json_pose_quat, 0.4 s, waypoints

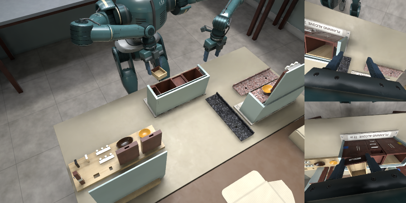R 341 -96 214, 33 4 -94, -17 99 -1, 60. L 399 223 211, 1 -1 -100, -4 100 -1, 71. Base. Camera 1047 -494 1039, -52 28 -81, 48 88 0
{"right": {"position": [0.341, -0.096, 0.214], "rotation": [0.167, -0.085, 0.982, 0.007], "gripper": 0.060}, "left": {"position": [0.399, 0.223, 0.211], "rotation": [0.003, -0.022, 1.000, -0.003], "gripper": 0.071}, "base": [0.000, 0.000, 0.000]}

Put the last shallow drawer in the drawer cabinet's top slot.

{"right": {"position": [0.302, 0.003, 0.135], "rotation": [0.186, 0.000, 0.983, -0.002], "gripper": 0.054}, "left": {"rotation": [0.003, -0.022, 1.000, -0.004]}}
